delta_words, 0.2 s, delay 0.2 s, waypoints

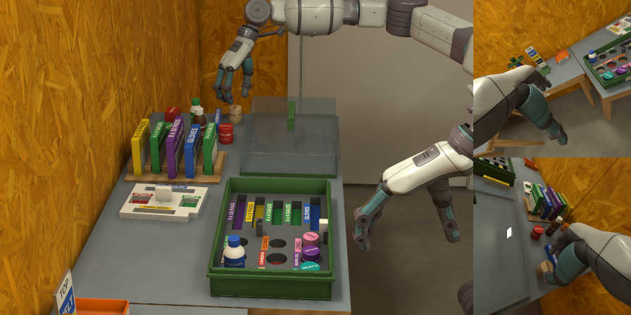R -19 823 2113, 1 100 0, -71 0 -70, 46, tips 21 25 153, 30 91 154, 6 91 154. L 256 640 1019, 0 100 0, 100 0 5, 119, tips 21 14 152, 30 -130 154, 6 -130 154. Base. Camera 913, -1 44 90, 100 2 0

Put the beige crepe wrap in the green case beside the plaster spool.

R down 4 near 1 tipaway 0 open 1t500499500i500501500m500500500 L left 1 away 1 B500500500
